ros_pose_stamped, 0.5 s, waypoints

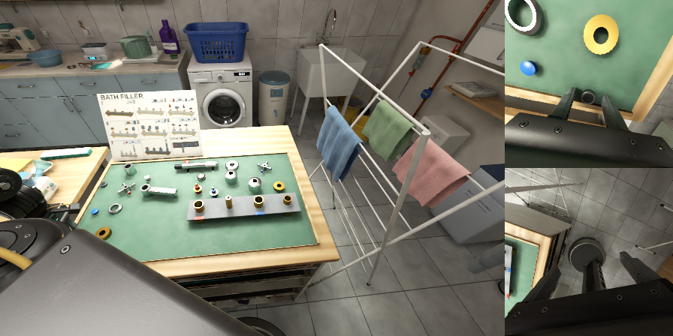R 340 -299 326, 0 0 -100, -42 -91 0, 110. L 130 694 29, 0 0 -100, -85 -52 0, 48. Base. Camera 123 34 654, 63 29 -72, 42 -91 0
right_pose: {position: {x: 0.3403, y: -0.2991, z: 0.3261}, orientation: {x: 0.976, y: -0.218, z: -0.002, w: 0.001}}
right_gripper: {position: 0.1100}
left_pose: {position: {x: 0.1299, y: 0.6937, z: 0.0288}, orientation: {x: -0.873, y: 0.488, z: 0.002, w: 0.001}}
left_gripper: {position: 0.0482}
base: {forward: 0.0000, left: 0.0000, turn_left: 0.000}

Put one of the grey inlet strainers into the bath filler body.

right_pose: {position: {x: 0.3399, y: -0.2999, z: 0.3263}, orientation: {x: 0.976, y: -0.218, z: -0.002, w: 0.000}}
left_pose: {position: {x: 0.1302, y: 0.6940, z: 0.0273}, orientation: {x: -0.876, y: 0.482, z: 0.002, w: 0.001}}
left_gripper: {position: 0.0082}
